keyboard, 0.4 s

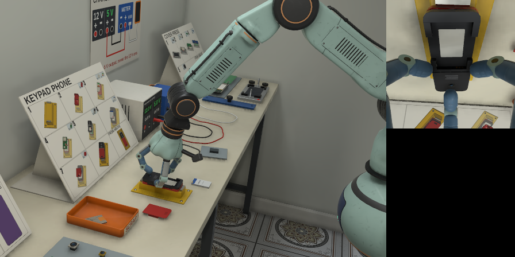R -49 613 1127, -23 96 13, -71 -8 -70, 42, tips 0 -32 133, 28 18 134, -18 10 129. Base. Camera 654, 3 38 93, 100 -9 0

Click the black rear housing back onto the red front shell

> d1 f2 w1 k4 j1 x15 index 0 -1 -1 middle 1 -1 -1
